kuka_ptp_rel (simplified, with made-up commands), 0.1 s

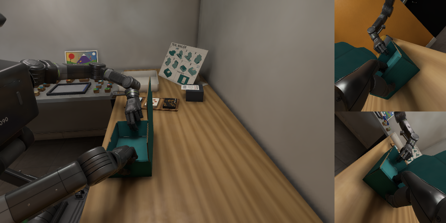R joints 83 47 -79 92 114 -51 -69, 539 -110 41, 26 20 -94, -11 98 18, 10, tips 15 39 123, 23 64 125, 6 64 124, -10 42 57, -22 41 53. L joints 75 55 -73 98 119 -45 -72, 521 139 46, 27 -31 -91, 1 95 -32, 16, tips 15 -36 123, 23 -68 125, 6 -67 125, -10 -43 57, -22 -42 52. Torso joints 189. Base. Camera 695 -546 539, -3 86 -51, 100 3 -1

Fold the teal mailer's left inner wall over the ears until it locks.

R: GRIP(8.1)
L: PTP_REL {A1 0.36, A2 -0.12, A3 -0.71, A4 0.29, A5 -1.37, A6 0.34, A7 1.28}
L: GRIP(0.0)
L: SET_thumb({thumb_x 0.5, thumb_y -3.6, thumb_z -2.0})
L: SET_index({index_x -0.1, index_y 2.1, index_z -1.1})
L: SET_middle({middle_x 0.0, middle_y 2.1, middle_z -1.1})
